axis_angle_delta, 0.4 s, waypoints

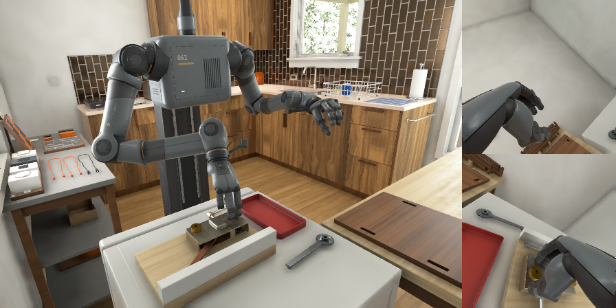R 486 -133 81, 1 1 -100, 93 -37 1, 37, tips 16 21 123, 26 74 125, 6 74 124, -13 40 67. L 508 249 253, 70 -30 -65, -60 25 -76, 36, tips 17 -21 124, 26 -73 125, 6 -73 124, -13 -40 67. Camera 1046 -506 482, -78 53 -33, 57 82 -4

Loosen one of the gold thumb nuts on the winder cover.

right position: 0.0 0.1 -0.2; rotation: 0.00 -0.01 -1.00 31.6; gripper: 3.7; thumb: 0.0 0.1 0.0; index: 0.0 0.0 0.0; middle: 0.0 0.0 0.0; ring: 0.0 0.0 -0.1
left position: 0.1 0.0 0.0; gripper: 3.6; thumb: 0.0 -0.1 0.0; index: 0.0 0.0 0.0; middle: 0.0 -0.1 0.0; ring: 0.0 0.0 0.0
